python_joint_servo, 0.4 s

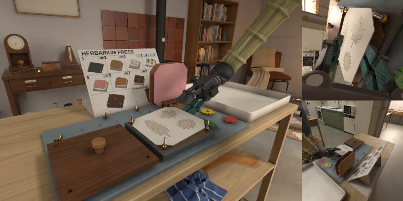R joints 121 22 8 93 65 -51 126, 833 -157 906, 23 86 -46, -11 -45 -89, 48. Torso joints 640. Base. Camera 555 380 1140, 60 -72 -34, -77 -64 1
arm.servo_j([2.104, 0.386, 0.143, 1.618, 1.135, -0.885, 2.191])
arm.gripper.move(0.048)
torso.move(0.640)
base.move(0.000, 0.000, 0.000)

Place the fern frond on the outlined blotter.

arm.servo_j([2.187, 0.313, 0.058, 1.668, 1.100, -0.785, 2.255])
